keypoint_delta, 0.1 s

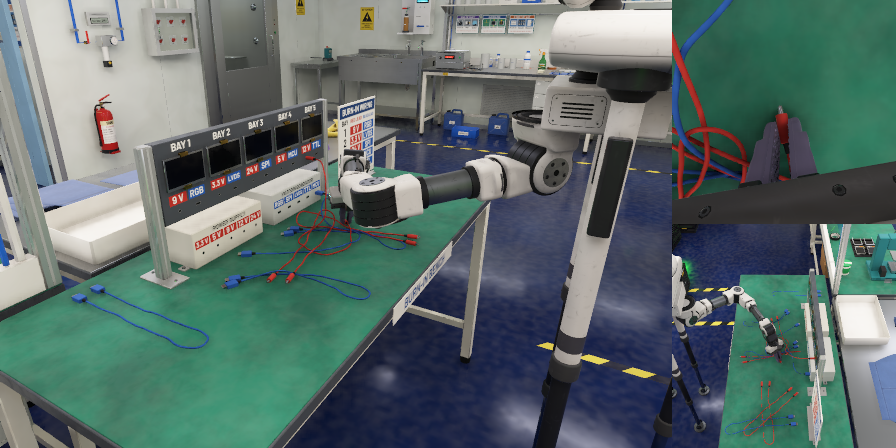R 25 568 1357, -8 92 39, 97 -1 23, 11. Base. Camera 587, 0 39 92, 100 1 0

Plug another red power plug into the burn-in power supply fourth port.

R503487496506498504485498500 B500500500
